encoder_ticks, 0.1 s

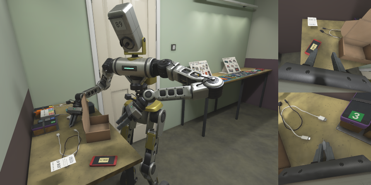R joints -37 40 17 120 -129 46 -14, 350 -350 16, 63 21 -75, 31 -95 0, 11. L joints 60 70 -85 139 -145 40 41, 383 120 154, 54 -54 -64, -71 -71 0, 46. Torso joints 439. Base. Camera 892 573 523, -80 -52 -29, -53 85 -3
1632,2504,2239,3419,584,2573,1887,11,2731,2840,1083,3627,403,2499,2517,46,439,0,0,2048

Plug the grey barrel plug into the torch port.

1623,2510,2259,3440,590,2590,1899,0,2731,2841,1083,3627,403,2499,2517,46,438,0,0,2048
